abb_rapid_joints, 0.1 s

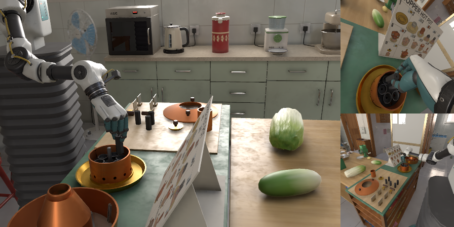R joints 20 45 64 25 -57 28, 473 -646 130, 1 0 -100, 76 -65 1, 8, tips 15 30 124, 16 60 125, 7 45 63, -10 43 55, -22 42 51. Torso joints 444. Base. Camera 654 -1599 567, -2 93 -36, 100 0 -4
MoveAbsJ [20.1,44.9,64.1,25.0,-56.8,27.7], vmax, fine, tool0;
g_MoveTo 7.6;
Set_thumb [15.2,29.8,123.8];
Set_index [15.7,59.7,125.2];
Set_middle [6.9,45.0,62.7];
Set_ring [-10.2,43.1,55.5];
Set_little [-22.2,42.1,51.0];
Set_torso [443.9];
Set_base [0.0,0.0,0.0];

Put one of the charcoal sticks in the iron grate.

MoveAbsJ [20.4,43.9,62.0,24.4,-54.9,28.0], vmax, fine, tool0;
g_MoveTo 0.0;
Set_thumb [19.1,61.1,110.8];
Set_index [21.8,29.7,110.2];
Set_middle [6.9,45.0,62.6];
Set_ring [-10.4,42.5,55.6];
Set_little [-21.4,41.3,50.8];
Set_base [0.0,0.1,0.0];
